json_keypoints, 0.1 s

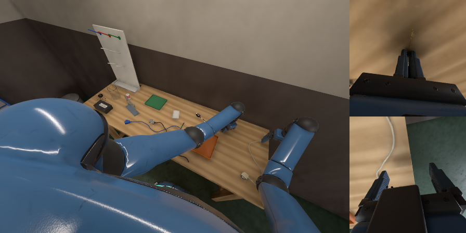R 628 -348 61, 7 -3 -100, 1 -100 3, 94. L 628 -69 12, 1 0 -100, -74 -67 -1, 8. Base. Camera 94 35 713, 54 28 -79, 47 -88 0
{"right": {"points": [619.2, -344.5, 181.0, 626.9, -290.8, 59.7, 628.3, -404.8, 63.0]}, "left": {"points": [627.2, -69.6, 132.1, 617.9, -78.6, 12.0, 638.5, -60.1, 12.2]}, "base": [0.0, 0.0, 0.000]}

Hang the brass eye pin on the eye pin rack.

{"right": {"points": [620.5, -344.7, 179.8, 628.1, -291.1, 58.5, 629.4, -405.0, 61.7]}, "left": {"points": [627.8, -69.8, 129.7, 617.7, -79.1, 9.6, 639.3, -59.7, 9.8]}, "base": [0.1, 0.1, 0.000]}
